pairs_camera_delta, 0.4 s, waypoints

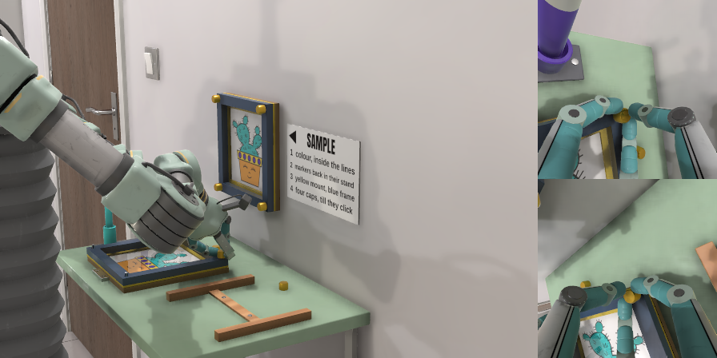R -94 143 1589, 31 65 70, -39 75 -53, 12, tips 0 -11 144, 14 5 145, -15 5 145. L -197 105 1759, 37 52 77, 33 -85 41, 12, tips 0 10 143, 15 -6 145, -14 -5 145. Base. Camera 545, -1 -97 -23

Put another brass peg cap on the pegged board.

R: position x=+1 y=+0 z=+0 rotation rx=+0.0 ry=+0.0 rz=+0.0 grip=+6 thumb thumb_x=+0 thumb_y=-4 thumb_z=+0 index index_x=+3 index_y=+2 index_z=+0 middle middle_x=-3 middle_y=+2 middle_z=-1 | L: position x=+0 y=+0 z=+1 rotation rx=+0.0 ry=+0.0 rz=+0.0 grip=+6 thumb thumb_x=+0 thumb_y=+4 thumb_z=+0 index index_x=+3 index_y=-2 index_z=+0 middle middle_x=-3 middle_y=-2 middle_z=+0 | base forward=+0 left=+0 turn_left=+0.0
